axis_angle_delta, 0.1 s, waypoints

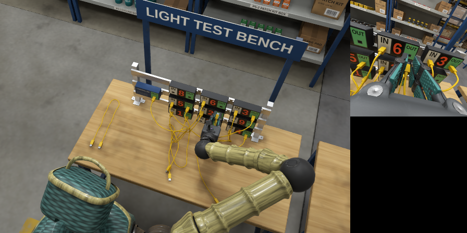R 769 -406 1122, 94 -22 -26, -23 -97 -1, 15. Base. Camera -191 -265 2591, 54 4 -84, 11 -99 3

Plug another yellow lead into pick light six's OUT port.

position: 1.3 -0.5 0.0; rotation: 0.03 -0.38 0.93 0.1; gripper: 0.6
base: 0.0 0.0 0.0
